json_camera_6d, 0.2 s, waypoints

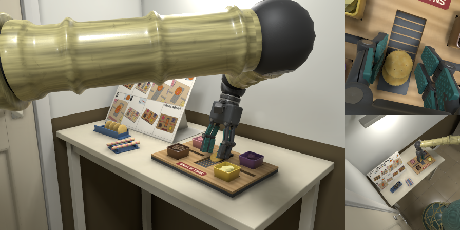R 132 108 973, -27 96 3, -66 -21 72, 54. Base. Camera 417, 0 -96 -27
{"arm": {"position": [0.132, 0.108, 0.973], "rotation": [-0.698, -0.168, -0.696, -0.665, -0.211, 0.717], "gripper": 0.054}, "base": [0.000, 0.000, 0.000]}

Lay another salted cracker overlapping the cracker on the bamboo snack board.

{"arm": {"position": [0.132, 0.108, 0.973], "rotation": [-0.697, -0.169, -0.697, -0.665, -0.210, 0.717], "gripper": 0.060}, "base": [0.000, 0.000, 0.000]}
